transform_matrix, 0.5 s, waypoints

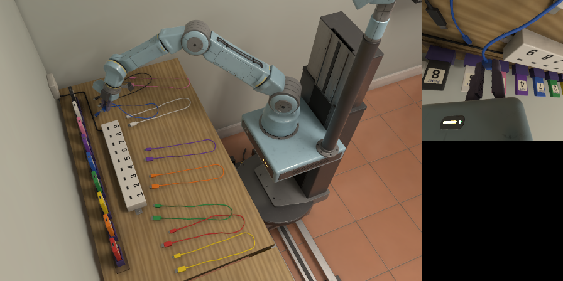R 705 -276 80, 41 9 -91, -51 85 -15, 15. Base. Camera 727 872 1303, -23 -55 -80, -93 38 0
matrix: -0.755 -0.510 0.413 0.705 -0.523 0.847 0.090 -0.276 -0.396 -0.148 -0.906 0.080; gripper: 0.015
base: 0.000 0.000 0.000

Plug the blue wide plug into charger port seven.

matrix: -0.386 -0.663 0.641 0.683 -0.909 0.393 -0.140 -0.230 -0.159 -0.637 -0.755 0.121; gripper: 0.000
